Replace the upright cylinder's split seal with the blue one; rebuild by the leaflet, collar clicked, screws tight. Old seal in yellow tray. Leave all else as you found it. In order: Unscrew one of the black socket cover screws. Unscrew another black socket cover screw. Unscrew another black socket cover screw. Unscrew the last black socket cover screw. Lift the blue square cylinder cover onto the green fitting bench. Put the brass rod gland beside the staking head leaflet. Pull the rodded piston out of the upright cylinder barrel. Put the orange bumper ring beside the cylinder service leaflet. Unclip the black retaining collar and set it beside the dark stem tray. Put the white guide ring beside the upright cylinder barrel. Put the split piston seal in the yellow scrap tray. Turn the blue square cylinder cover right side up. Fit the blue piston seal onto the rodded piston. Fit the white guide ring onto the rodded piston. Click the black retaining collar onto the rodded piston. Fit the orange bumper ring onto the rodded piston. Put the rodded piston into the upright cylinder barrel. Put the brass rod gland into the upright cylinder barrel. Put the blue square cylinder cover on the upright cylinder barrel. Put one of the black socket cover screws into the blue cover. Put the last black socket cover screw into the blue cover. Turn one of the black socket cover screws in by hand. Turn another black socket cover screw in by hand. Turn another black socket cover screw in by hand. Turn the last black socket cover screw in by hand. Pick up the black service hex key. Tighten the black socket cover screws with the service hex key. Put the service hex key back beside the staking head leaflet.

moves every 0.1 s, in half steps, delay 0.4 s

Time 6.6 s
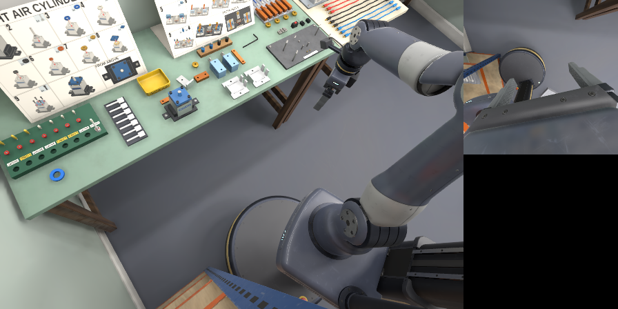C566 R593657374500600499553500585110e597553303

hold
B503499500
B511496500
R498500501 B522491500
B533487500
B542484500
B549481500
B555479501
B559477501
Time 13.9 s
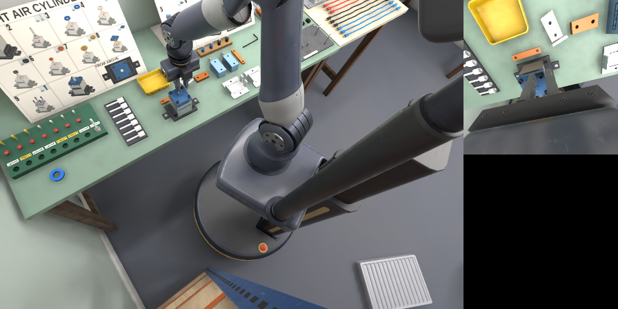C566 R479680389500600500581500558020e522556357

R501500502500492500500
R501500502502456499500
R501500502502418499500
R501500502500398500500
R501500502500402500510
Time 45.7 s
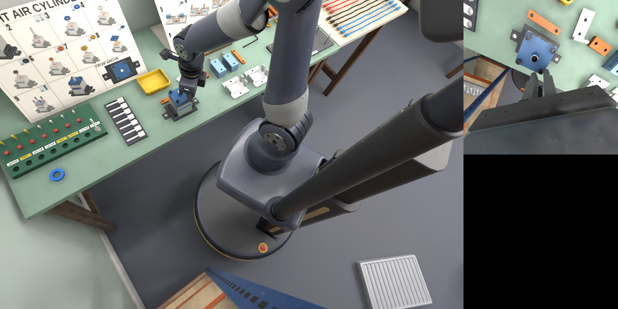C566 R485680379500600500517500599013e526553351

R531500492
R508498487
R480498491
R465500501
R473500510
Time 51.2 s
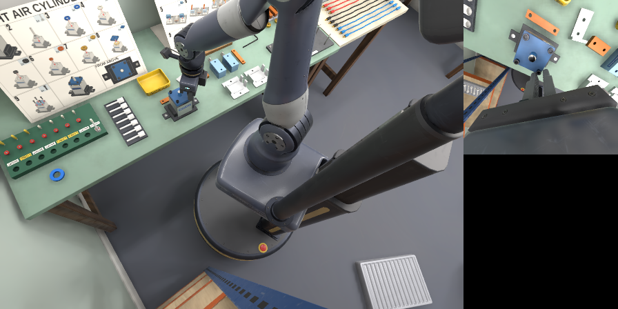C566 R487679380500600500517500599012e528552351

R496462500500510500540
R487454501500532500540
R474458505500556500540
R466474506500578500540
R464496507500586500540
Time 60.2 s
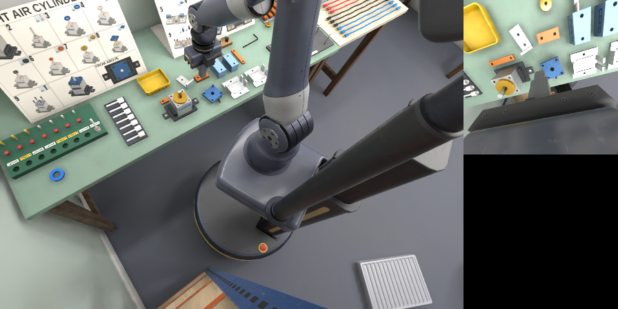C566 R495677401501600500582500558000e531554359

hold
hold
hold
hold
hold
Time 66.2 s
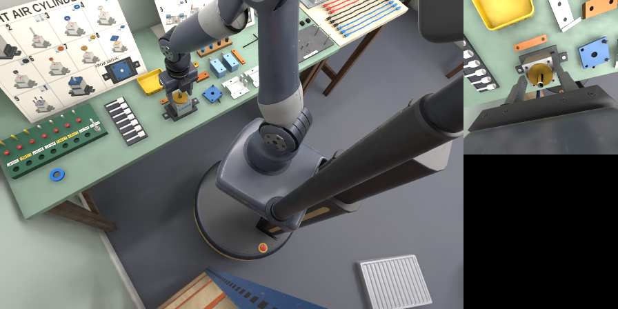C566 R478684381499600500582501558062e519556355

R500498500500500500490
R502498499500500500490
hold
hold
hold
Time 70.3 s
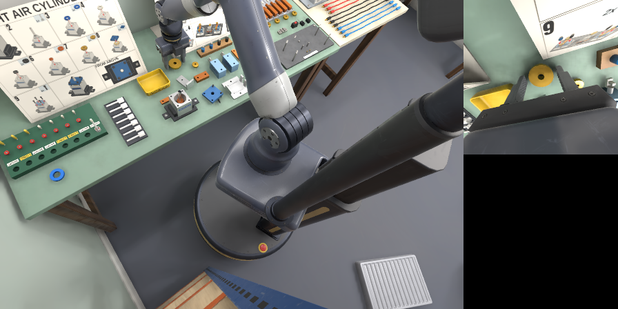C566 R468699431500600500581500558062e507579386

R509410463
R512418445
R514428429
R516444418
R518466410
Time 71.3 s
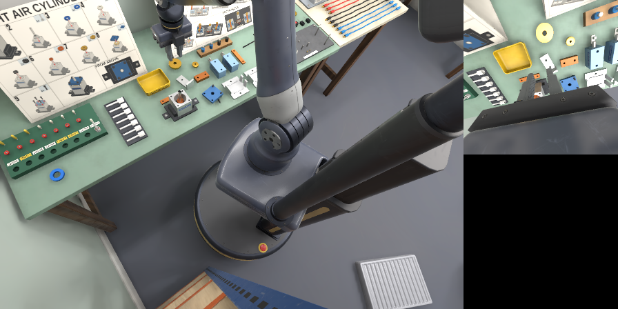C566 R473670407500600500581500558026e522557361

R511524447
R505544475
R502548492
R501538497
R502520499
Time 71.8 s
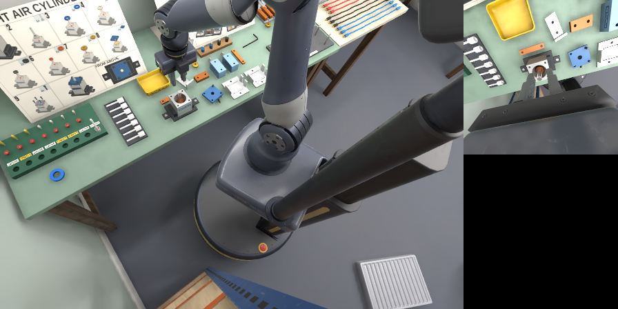C566 R477671383500600501581500558026e527553350

hold
hold
hold
hold
R500500500500500500474
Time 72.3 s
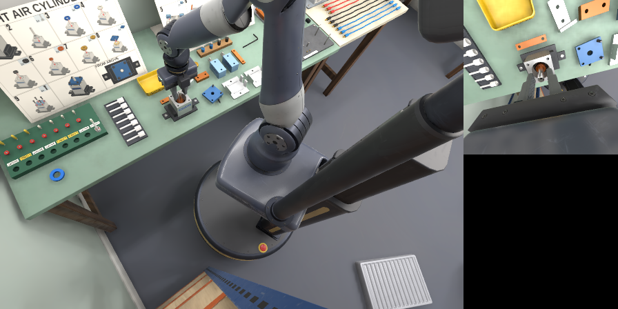C566 R478680381500600500581500558026e522555353

hold
hold
hold
hold
hold
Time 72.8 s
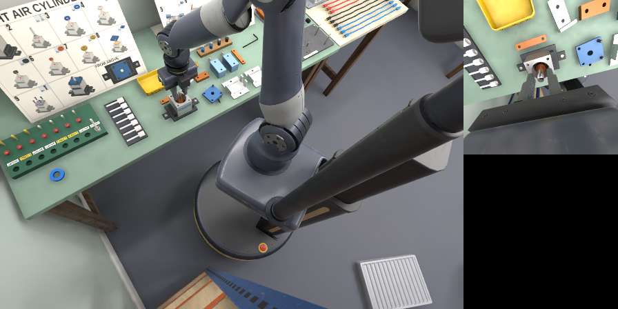C566 R477680381500600500582500558021e522555353

hold
hold
hold
hold
R503482501
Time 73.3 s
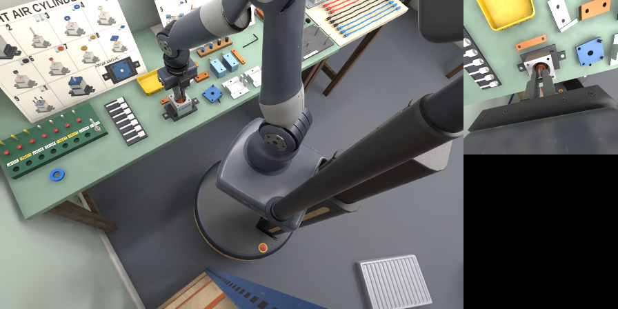C566 R477680381500600500582500558011e522555353

R503460501
R500434500
R497420499
R481434496
R456462491
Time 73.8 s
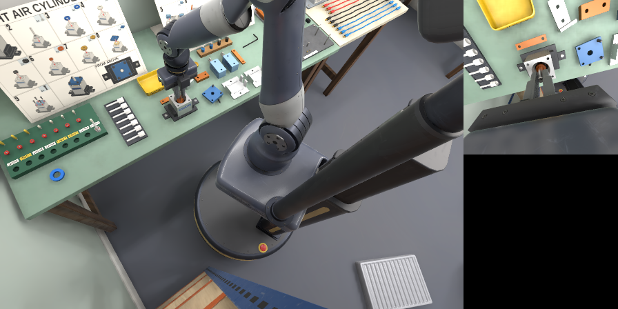C566 R478677381500600500582500558011e525554351

R426484486
R407498482498500501500
R405522483
R418544484
R447572489
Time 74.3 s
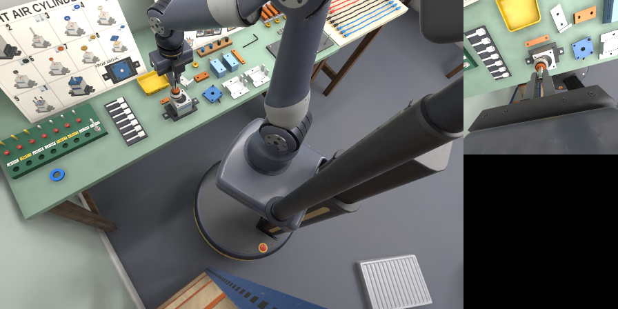C566 R471663380500600500582500558011e527552347

R476588496
R494576499
R502550499
R503528501
R503516501
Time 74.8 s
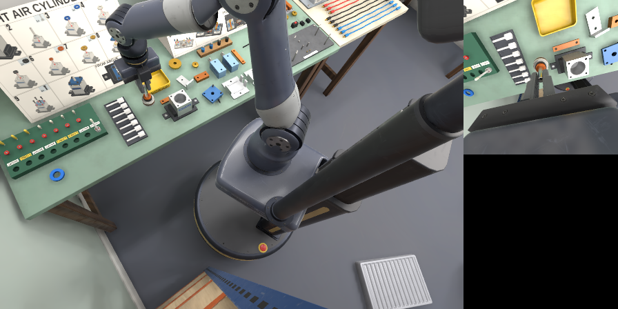C566 R450674376501600500581500558011e508561352

hold
hold
hold
hold
R503502501500500500520
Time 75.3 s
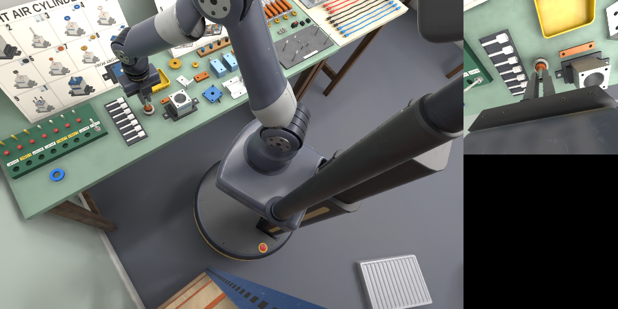C566 R450685376500600500582500558011e504564354

R500500500
hold
R501500502500492500500
R503516501500456500500
R503532501500426500500
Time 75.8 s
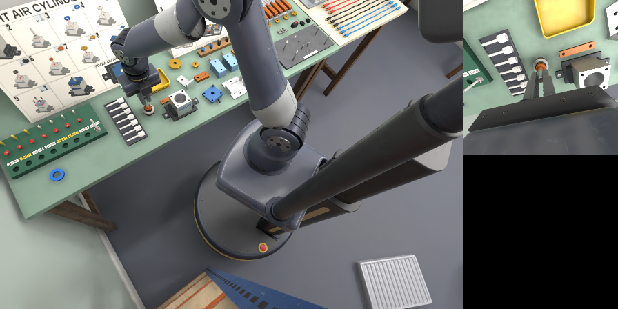C566 R450685376500600500582500558016e503564354

R502538499500444500500
R500532500
R501522502
R503512501501500502497
R503504501501500502496
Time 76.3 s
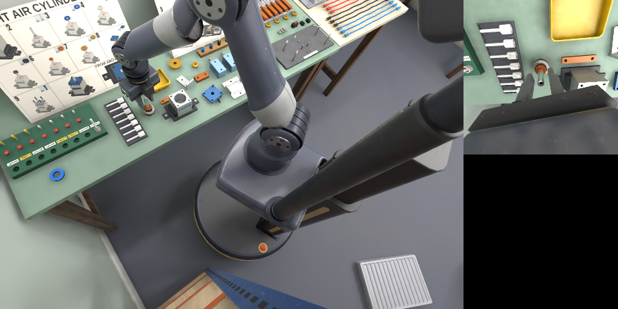C566 R450690376500600500557500582031e500567355

hold
R502498499498500501497
R502498499
R503498501500500500497
hold
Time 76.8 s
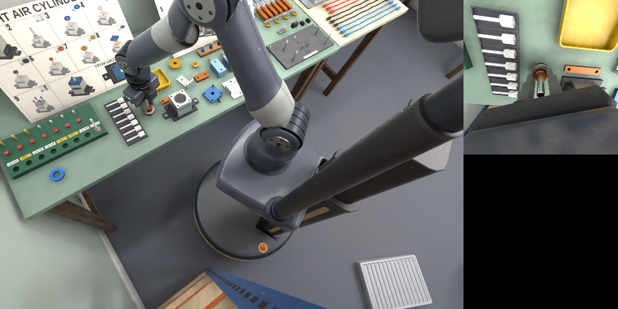C566 R450694376500600500553500585027e498568356

hold
hold
hold
hold
hold
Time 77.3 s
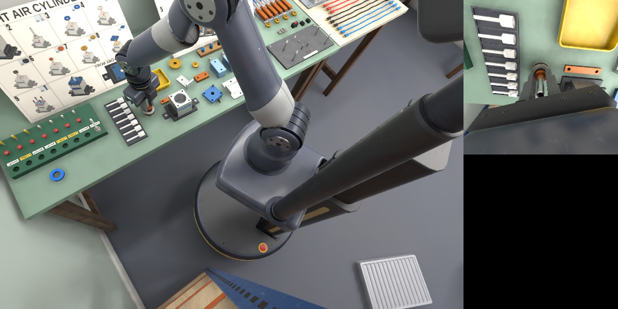C566 R450694376500600500553500585022e498568356

hold
R500482500
R500460500
R503428501
R501406502
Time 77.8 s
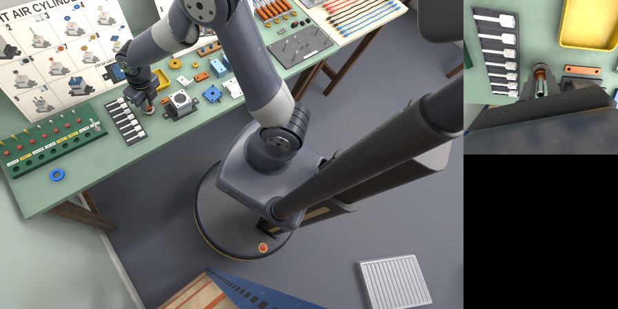C566 R450694376500600500553500585022e498568356

R492400510500504500500
R478412521499512498500
R456448538499522498500
R437490553500530500500
R431534559500530500500
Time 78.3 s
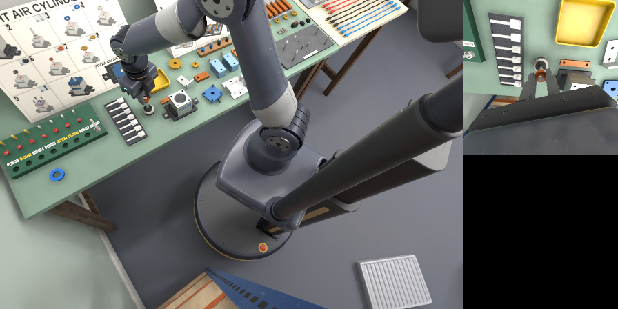C566 R449677376499600500554501584022e509561352

R437562557500528500500
R444578550500526500500
R450584544501524502500
R465594530501518502500
R480596518501510502500
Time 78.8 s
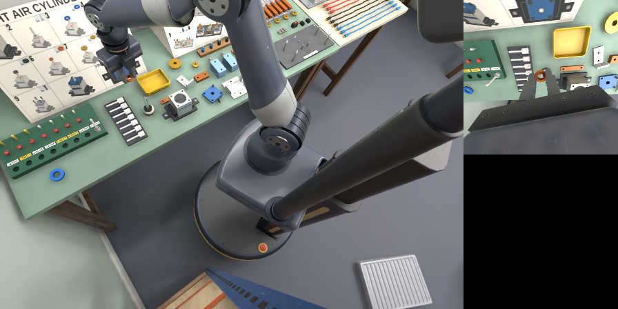C566 R435673388500600499571500570022e498570360

R493574507
R501546502
R502522499
R502512499501500502509
hold
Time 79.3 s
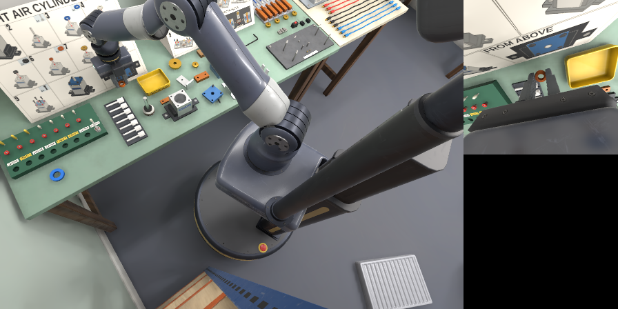C566 R425696397501600499582500558022e485587367

hold
hold
hold
hold
hold
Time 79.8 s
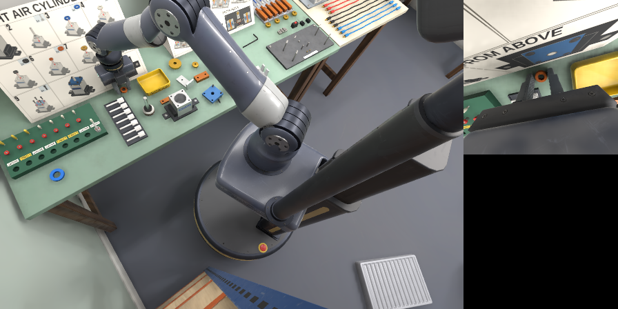C566 R425701397500600500582500558031e484588368

R503484501
R504466500500500500505
R507438496
R512418490
R528414477
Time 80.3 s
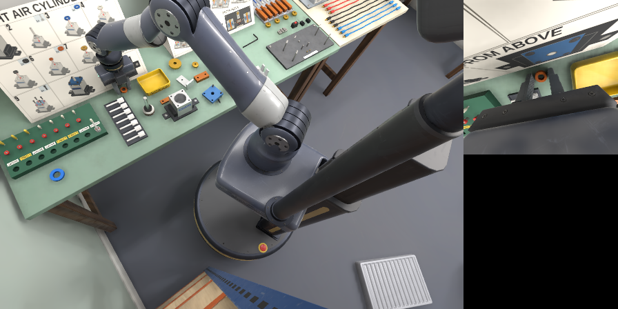C566 R425701397500600500582500558031e484588368

R544424464
R559446452
R570466443497500499500
R575484439
R570494443
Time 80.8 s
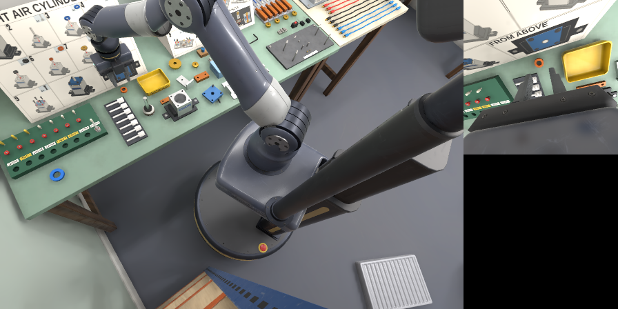C566 R429683393499600500582500558036e494574362

R553502456
R533506474
R517506486
R510504493
hold
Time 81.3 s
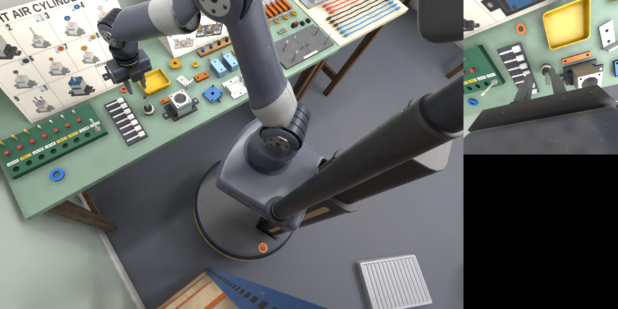C566 R447677379499600499582501558036e507562353

hold
hold
hold
hold
hold
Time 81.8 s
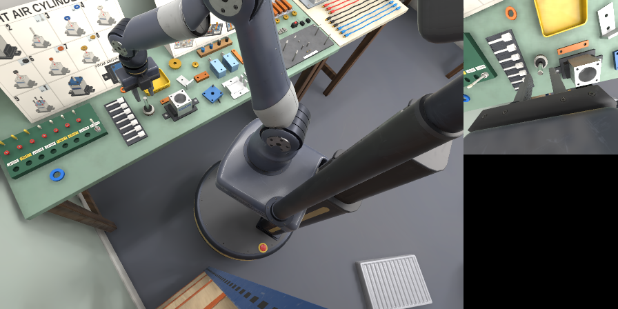C566 R450678376500600499582501558036e508561352

R502500499
R502514499
R502534499
R503560498502500499500
R503576498
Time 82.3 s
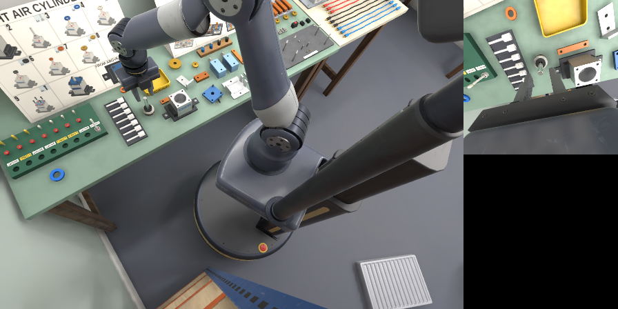C566 R450678376500600499582501558036e508561352

R503564498
R502538499
R502518499
R503510501
hold
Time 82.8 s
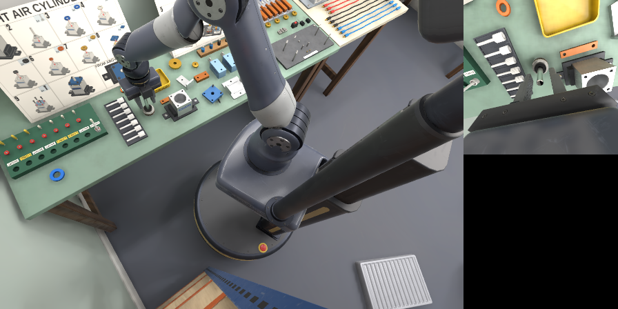C566 R450692375501600500582500558036e499568355

hold
R500498500500500500491
hold
R502498499500500500491
R503498501501500502491
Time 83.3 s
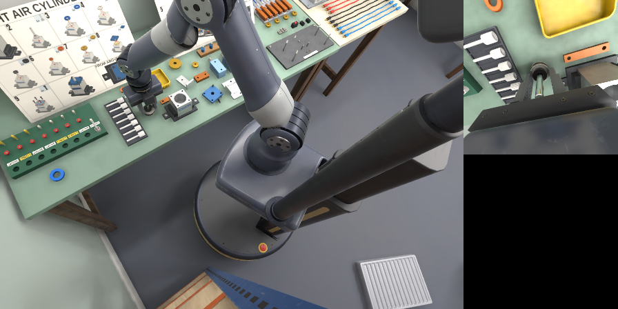C566 R450696375500600500582500558036e497569356

hold
hold
hold
hold
hold
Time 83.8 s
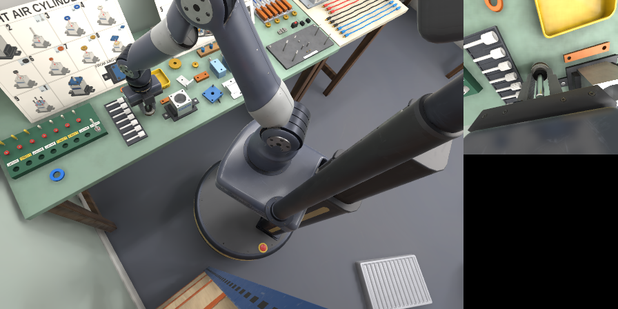C566 R450696375500600500582500558027e497569356

R500508500
R502516499
R502524499
R502530499
R500530500505500504500
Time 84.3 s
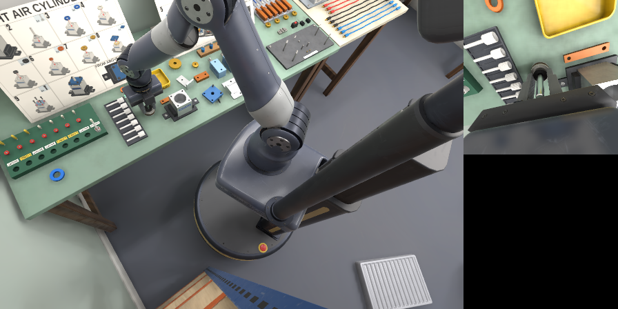C566 R450696375500600500582500558027e497569356

R501530502514500510500
R499528503519500514500
R499528503520500513500
R501528502518500512500
R501526502515500512500
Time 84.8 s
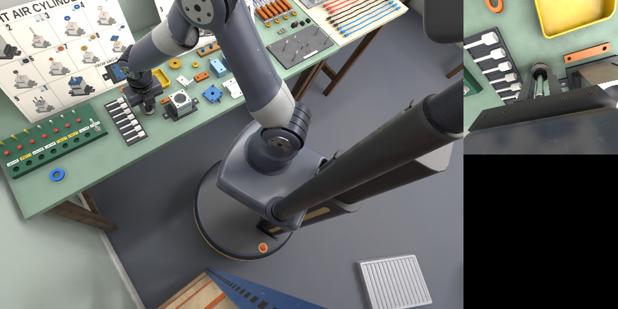C566 R450696375497600504582500558027e498568355

R500520500509500506500
R500514500
R502506499
R502498499
R502496499
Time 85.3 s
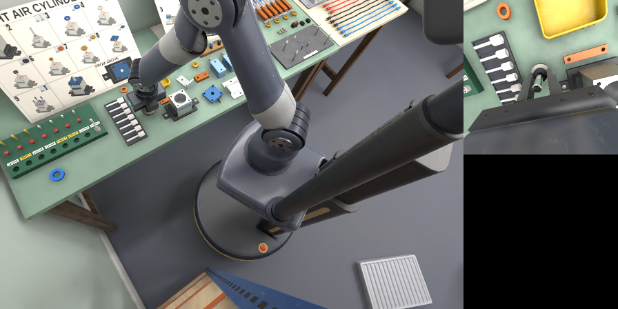C566 R450696375486597519582500558027e500566351

R502496499
R503496501
hold
hold
hold
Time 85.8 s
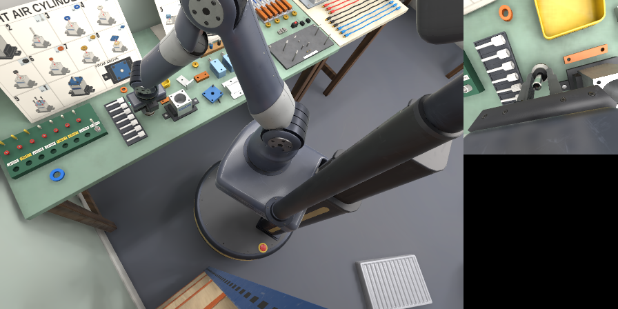C566 R450695375486597520582500558027e500566350

hold
hold
hold
R502484499
R502464499
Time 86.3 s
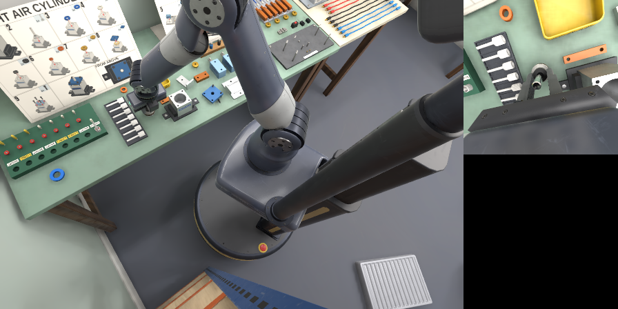C566 R450695375486597520582500558027e500565350

R503438501
R503420501
R502430499
R496452493
R482476476499500498500
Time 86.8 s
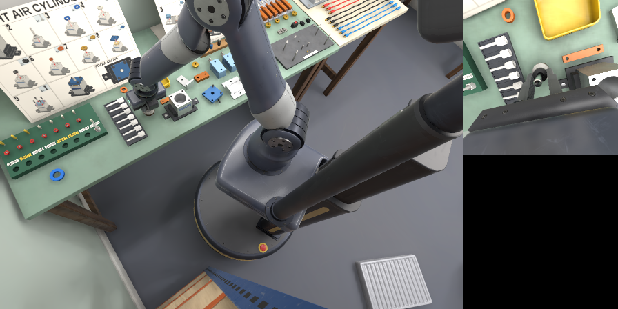C566 R450690375486597520582500558027e506562349

R469492456496500498500
R457500437495500496500
R448502424493500497500
R441500417493500497500
R441500417492500495500
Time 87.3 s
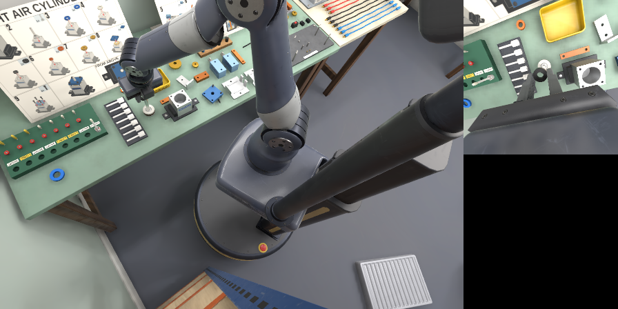C566 R448676371487597519582500558027e511558344

R444504417492500495500
R446514421493500497500
R455538434493498497500
R467564452
R482584476
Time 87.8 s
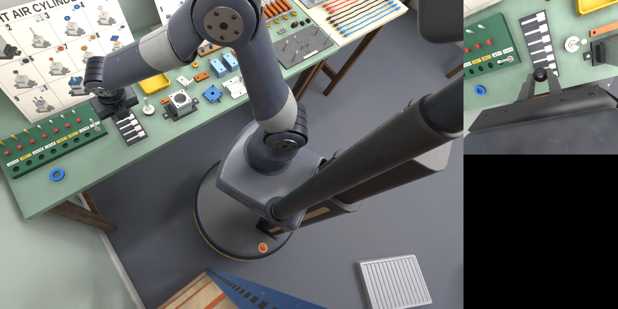C566 R432677350491599514582499558027e501564337

R495586492498500501500
R501568502
R502540503
R503520501
R503508501500500500510
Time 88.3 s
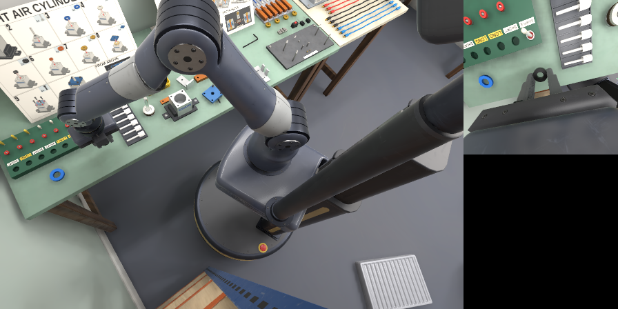C566 R423692337493599510581499558027e486575332

R503502501500500500509
hold
hold
hold
hold
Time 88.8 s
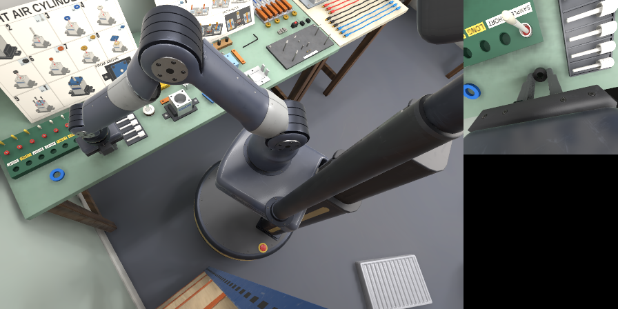C566 R423701337493599510581500558031e483579332

hold
hold
hold
R503482501
R504462502500500500514
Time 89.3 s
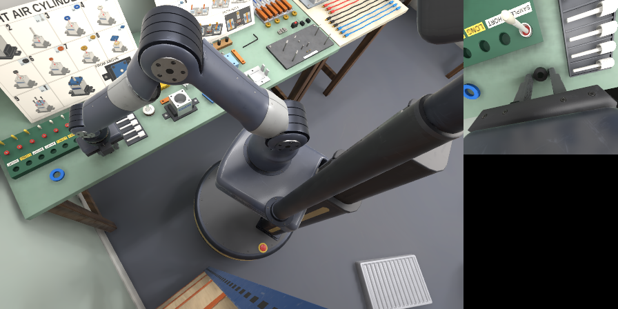C566 R423701337493599510581500558036e483579332

R507434507
R513414516
R525414534497500499500
R539430556495500496500
R550456573495500496500
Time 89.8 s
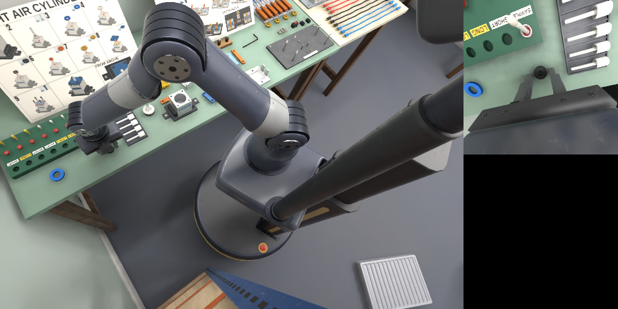C566 R423696337493599510581500558042e487574333

R557480580495500496500
R560494585494500494500
R561496587492500495500
R560500585495502496500
R556500578495502496500
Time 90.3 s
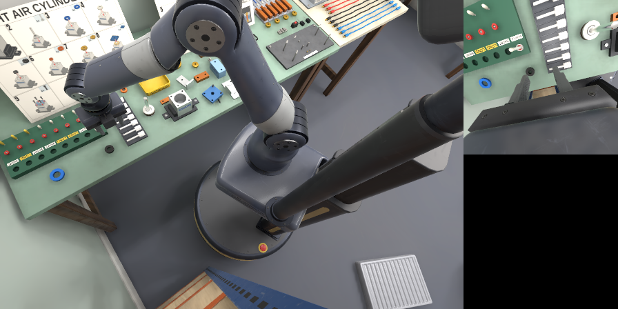C566 R432678350495600507581500558050e500564341

R540500558
R526498536498500497500
R514498517
R508498509
hold
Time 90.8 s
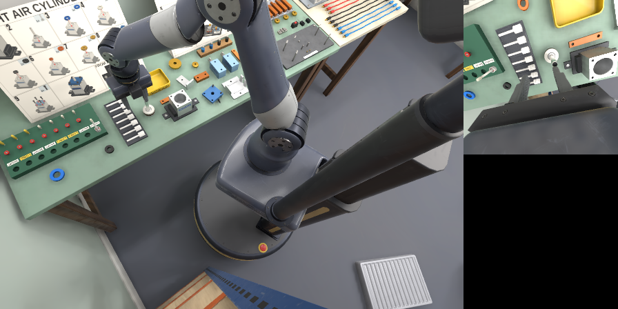C566 R447678372499600500582501557050e507561351

hold
hold
hold
R501500502
hold
